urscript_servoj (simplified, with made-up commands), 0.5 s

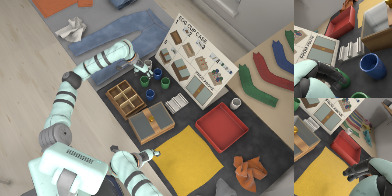R joints 150 44 -96 129 -118 89 -90, 405 9 198, 0 0 -100, 100 0 0, 81, tips 13 -10 103, 18 89 104, 3 90 105. L joints 51 72 -9 79 122 -95 -7, 597 413 103, -1 -1 -100, -71 71 0, 55, tips 12 -6 105, 18 -73 106, 3 -73 106. Torso joints 119. Base. Camera 312 -190 1228, 20 39 -90, 89 -46 0
right: servoj([2.6126, 0.7759, -1.6714, 2.2549, -2.0635, 1.5614, -1.5730])
right: rq_move(0)
right: set_thumb([0.013, -0.010, 0.103])
right: set_index([0.018, 0.089, 0.104])
right: set_middle([0.003, 0.090, 0.105])
left: servoj([0.8865, 1.2503, -0.1508, 1.3795, 2.1367, -1.6654, -0.1276])
left: rq_move(81)
left: set_thumb([0.012, -0.006, 0.105])
left: set_index([0.018, -0.073, 0.106])
left: set_middle([0.003, -0.073, 0.106])
set_torso([0.119])
set_base([0.000, 0.000, 0.0000])

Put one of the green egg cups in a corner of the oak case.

left: servoj([0.8714, 1.2190, -0.1723, 1.3835, 2.0169, -1.5799, -0.0817])
left: rq_move(57)
left: set_thumb([0.013, -0.002, 0.105])
left: set_index([0.018, -0.077, 0.106])
left: set_middle([0.003, -0.077, 0.106])
